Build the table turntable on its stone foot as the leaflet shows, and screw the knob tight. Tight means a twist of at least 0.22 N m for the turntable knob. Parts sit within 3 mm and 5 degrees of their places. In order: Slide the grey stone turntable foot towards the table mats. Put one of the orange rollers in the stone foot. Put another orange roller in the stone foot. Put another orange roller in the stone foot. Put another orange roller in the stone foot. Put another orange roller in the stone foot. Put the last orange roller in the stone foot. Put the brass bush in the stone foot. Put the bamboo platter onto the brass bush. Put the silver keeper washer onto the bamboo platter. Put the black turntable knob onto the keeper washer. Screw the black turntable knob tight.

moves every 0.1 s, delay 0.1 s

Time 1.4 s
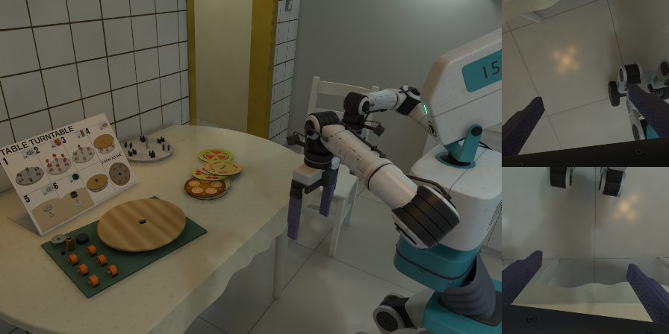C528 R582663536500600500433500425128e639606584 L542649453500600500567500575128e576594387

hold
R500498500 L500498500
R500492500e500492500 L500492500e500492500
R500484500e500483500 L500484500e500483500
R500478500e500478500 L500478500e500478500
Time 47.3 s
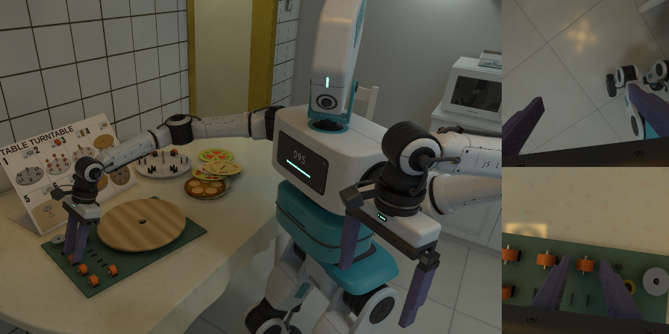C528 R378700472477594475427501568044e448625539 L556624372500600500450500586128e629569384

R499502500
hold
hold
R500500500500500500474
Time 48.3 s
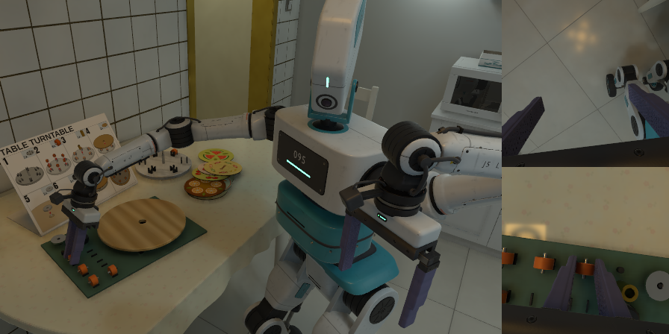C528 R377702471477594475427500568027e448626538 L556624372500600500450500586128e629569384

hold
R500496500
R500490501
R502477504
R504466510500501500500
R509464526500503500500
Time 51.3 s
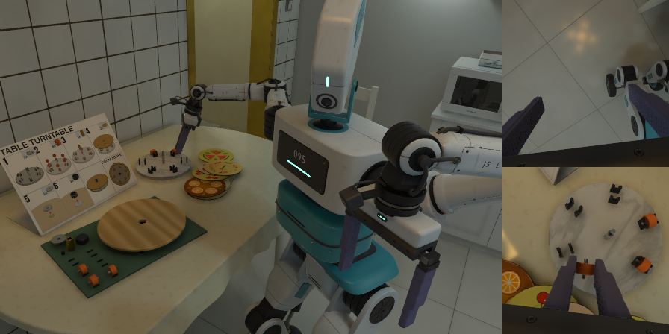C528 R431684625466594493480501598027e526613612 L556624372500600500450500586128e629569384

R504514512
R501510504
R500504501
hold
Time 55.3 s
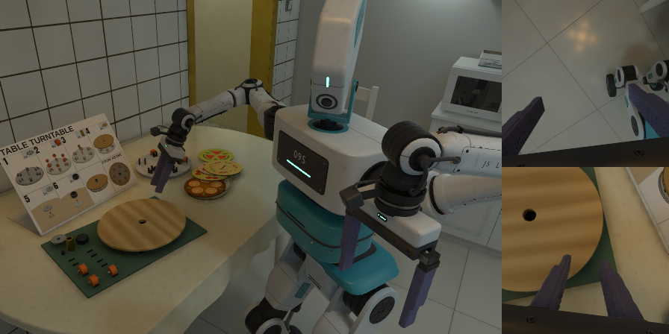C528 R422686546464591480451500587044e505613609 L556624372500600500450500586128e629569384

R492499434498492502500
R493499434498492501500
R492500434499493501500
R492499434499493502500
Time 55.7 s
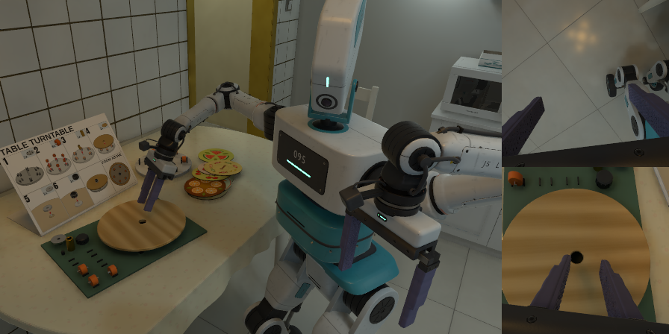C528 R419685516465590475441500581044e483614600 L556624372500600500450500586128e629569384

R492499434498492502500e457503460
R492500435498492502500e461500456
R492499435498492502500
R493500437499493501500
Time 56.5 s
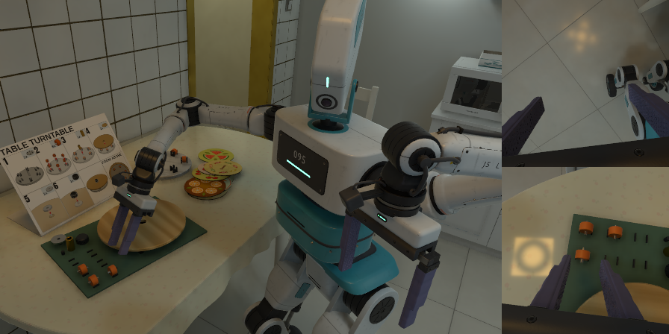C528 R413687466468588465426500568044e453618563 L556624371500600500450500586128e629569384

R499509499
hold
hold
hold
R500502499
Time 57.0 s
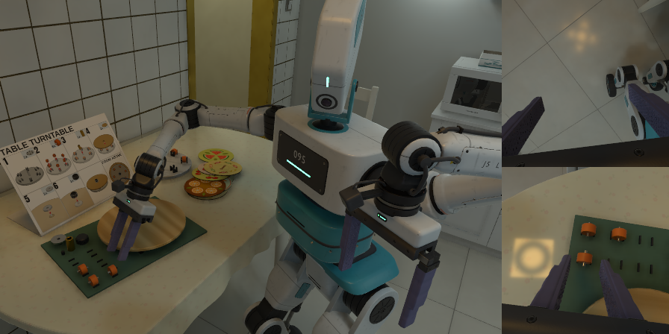C528 R412690465468588465426500567044e452619561 L556624372500600500450500586128e629569384

R499505498
R496512496500501500500
R494518493
R492521492
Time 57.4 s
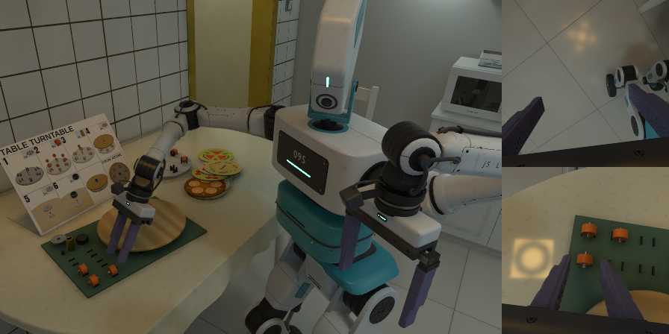C528 R412693464468588465427500568044e452620560 L556624372500600500450500586128e629569384

R493519492e497504489
R495513495e498503492
R497506497e499502496
hold
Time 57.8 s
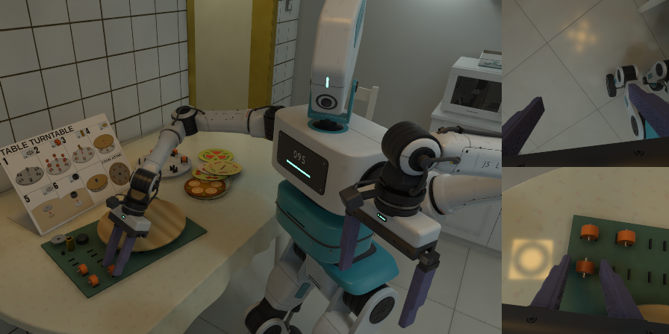C528 R409700461467588465427500568044e451623555 L556624372500600500450500586128e629569384

hold
R500500500
R500500500500500500474
hold
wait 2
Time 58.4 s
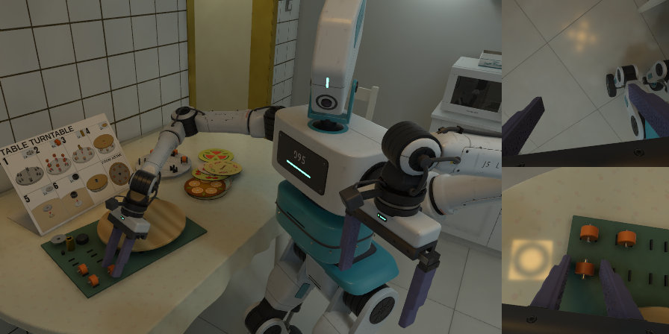C528 R409701461467588465427500568044e451623555 L556624372500600500450500586128e629570384

hold
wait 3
R500496500
R500490501
R500477504500501500500
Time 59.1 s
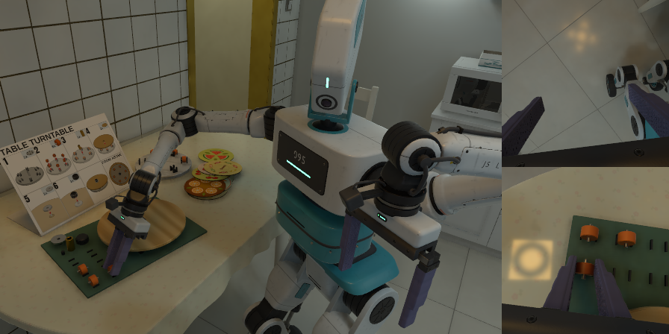C528 R409701461467588465427500568027e451623555 L556624372500600500450500586128e629570384

R501466511
R502464528500503500500
R504470545500505500500
R505482557500506499500
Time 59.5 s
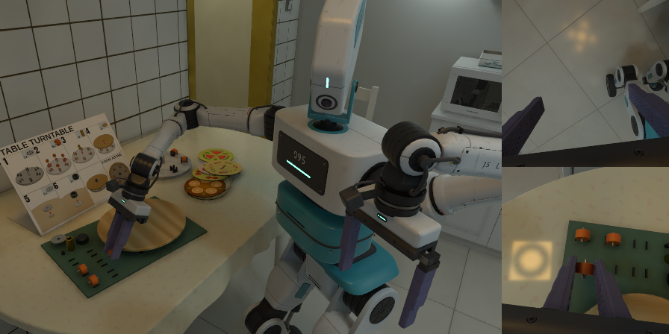C528 R409688467466587465429500570027e452618562 L556624371500600500450500586128e629570384

R505493564501507499500
R503499567501508500500
R501501567500508500500
R500501566500508499500
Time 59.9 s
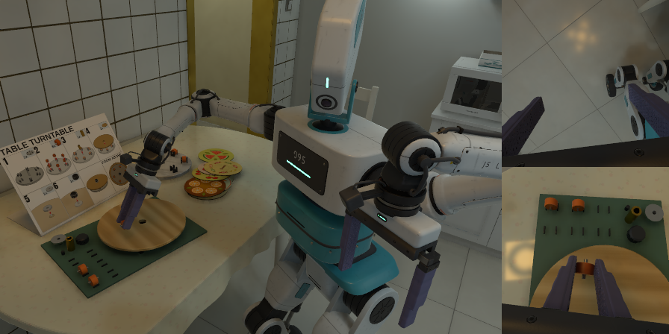C528 R411683494462587469436500577027e465616584 L556624372500600500450500586128e629570384

R499501566501507499500
R498501566501507499500
R496500565500508500500
R494500565500508500500e537497521
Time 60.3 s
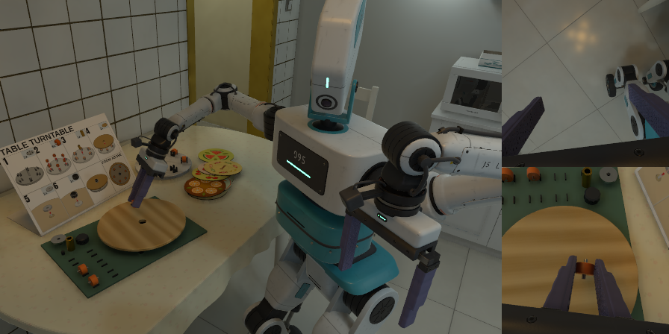C528 R411683523460588474445500584027e483614600 L556624372500600500450500586128e629570384

R493500566501508500500e534500517
R492500565501508500500e530500513
R491500565500508500500e524499509
R489501565500507500500e519500506
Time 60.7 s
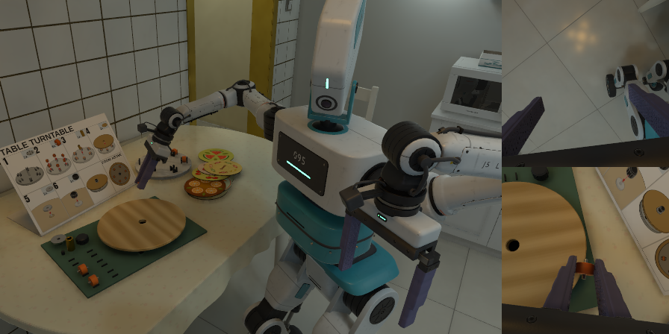C528 R408683552457588479456500590027e499614608 L556624372500600500450500586128e629570384

R487501565501507500500e514501504
R486500565501508500500e508501503
R485500565500508500500e502501500
R484500565500508500500e496503498
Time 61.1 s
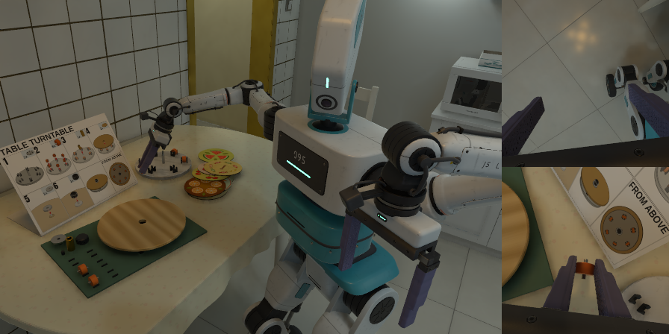C528 R402683581455588483466500594027e505614610 L556624372500600500450500586128e629570384

R482500564501508500500
R481500563502508501500
R481501560501508501500
R484504549501506500500
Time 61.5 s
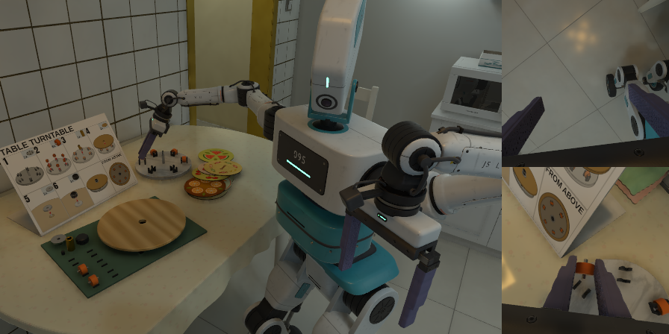C528 R395683609454588488477501597027e500615608 L556624372500600500450500586128e629569384

R487508534501504500500
R492511518
R497512507
R500508501501501500500
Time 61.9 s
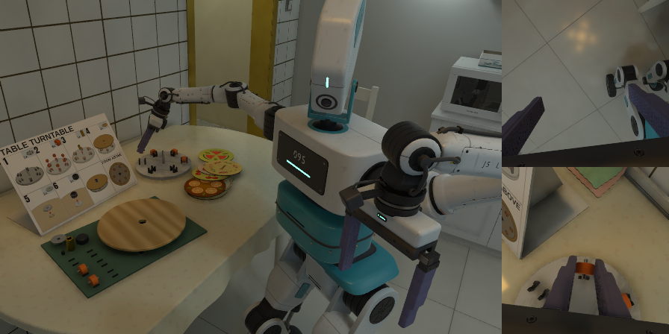C528 R390686625453588491483501599027e491615604 L556624372500600500450500586128e629570384

hold
hold
hold
R500501500
R500503500
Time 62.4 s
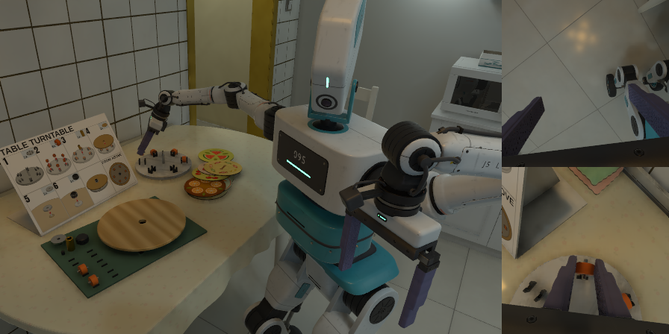C528 R390688625453588492484500599027e490615604 L556624372500600500450500586128e629569384

R500507499
R500511499
R500513500
R500514501
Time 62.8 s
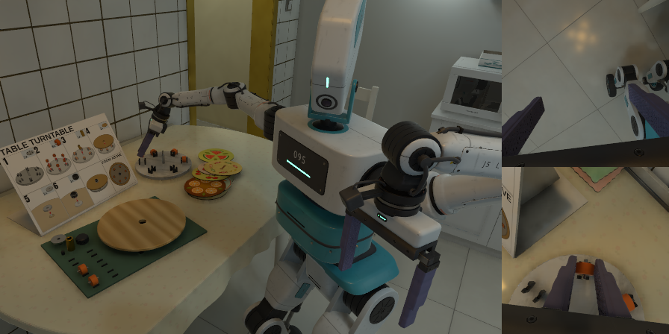C528 R390691625453588492484500599027e490615604 L556624372500600500450500586128e629569384

R500514500
R500512500
R500508500
R500504500500500500517
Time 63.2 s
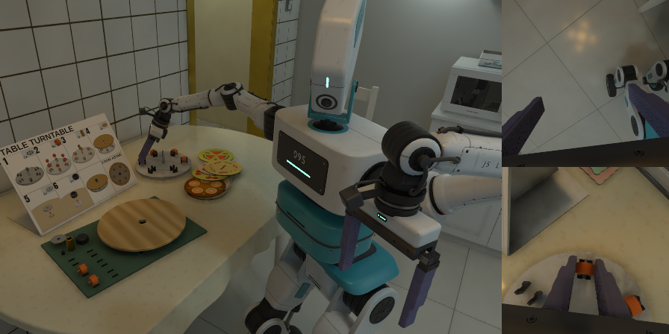C528 R390697625453588492484500599027e488615603 L556624372500600500450500586128e629569384

R500502500
hold
hold
hold
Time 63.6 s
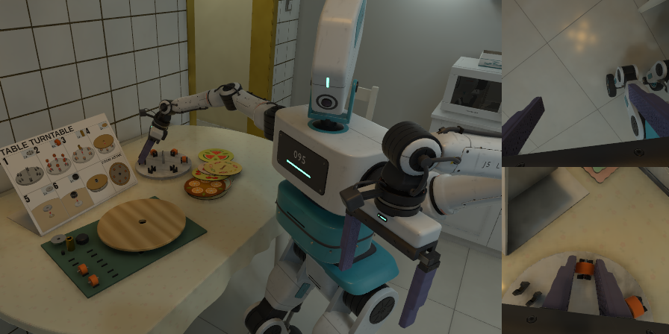C528 R390698625453588492484500599039e487616602 L556624372500600500450500586128e629569384

hold
hold
hold
hold
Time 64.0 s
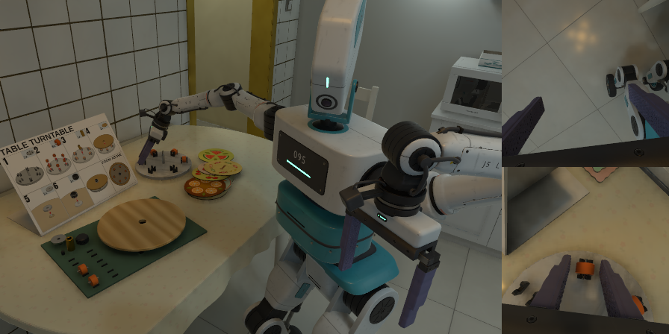C528 R389698625453588492484500599044e487616602 L556624372500600500450500586128e629569384

R500495500
R501489500
R502479497
R504472491500499500500
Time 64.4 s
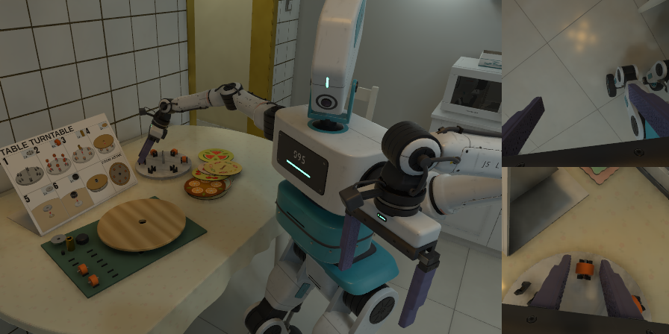C528 R390696625453588492484500599044e488615603 L556624372500600500450500586128e629569384

R511475476500497499500e524500510
R518483460500495498500e528502511
R521492447500494497500
R523498439500493497500
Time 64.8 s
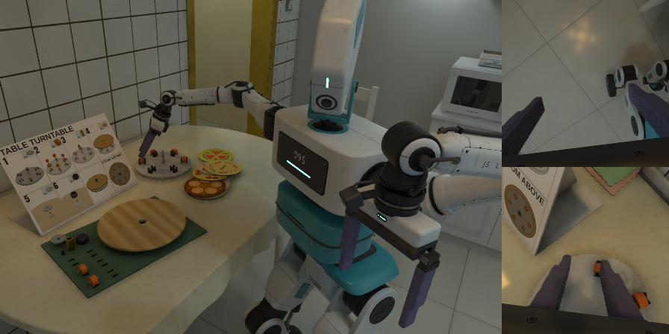C528 R394686615454589491480500598044e498615607 L556624372500600500450500586128e629569384

R522502436501492496500
R520502436500492496500e504498502
R517502435500492496500e497501499
R515501436500492496500e490501497
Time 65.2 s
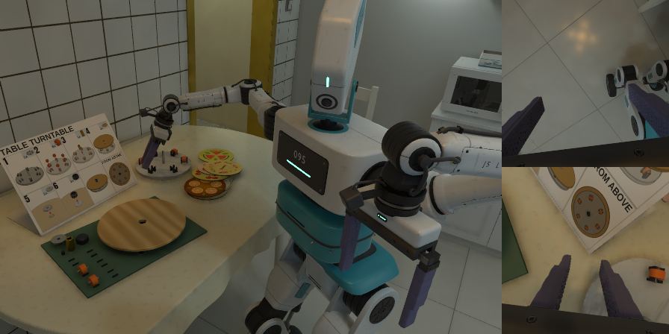C528 R403685588459591488470499595044e504613609 L556624372500600500450500586128e629569384

R512501436500492496500
R509501437501493496500
R507501437501493496500
R505501437501492497500
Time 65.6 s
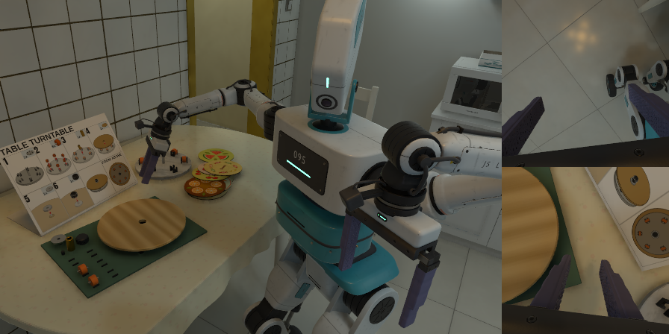C528 R409685560466593485459499591044e497613607 L556624372500600500450500586128e629569384

R501501438501492497500
R498501438501492497500
R495500438501493497500
R494500438501493497500e456502463
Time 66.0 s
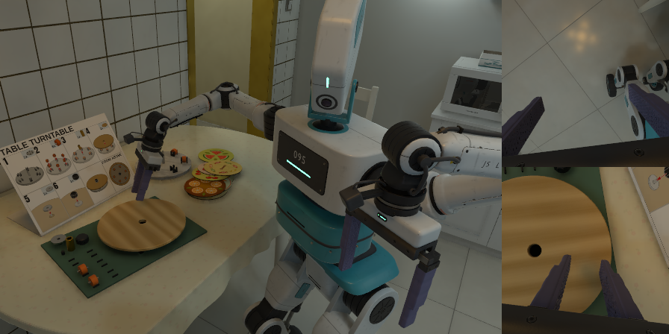C528 R409686533472595484449499586044e480615598 L556624372500600500450500586128e629569384

R491500438502493497500e457499457
R488500438502492498500
R485500439502492498500
R483500439501493498500
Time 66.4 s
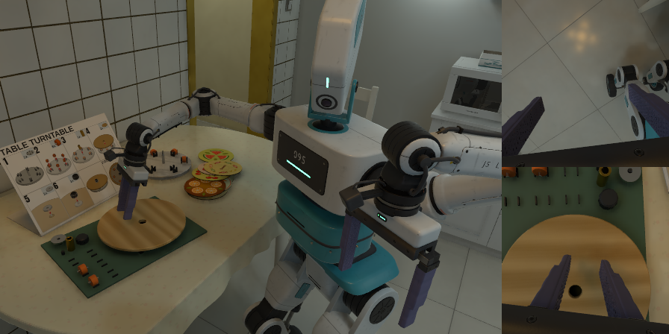C528 R405686505478596484440500580044e461615579 L556624372500600500450500586128e629570384

R480500438501493498500
R478500439502493498500
R478501444502493498500
R478502452501494499500
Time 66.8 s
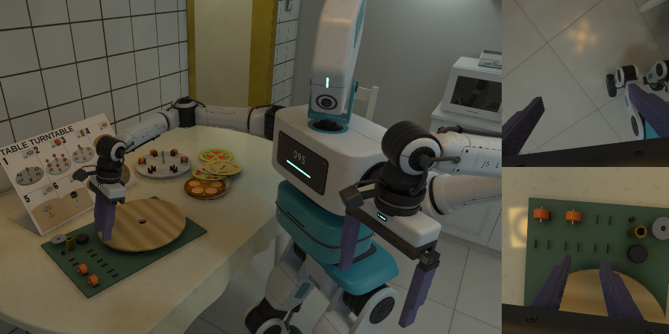C528 R397686478484598485431500573044e449616551 L556624372500600500450500586128e629569384

R484509469501496500500
R491514485
R496512496
R498506500
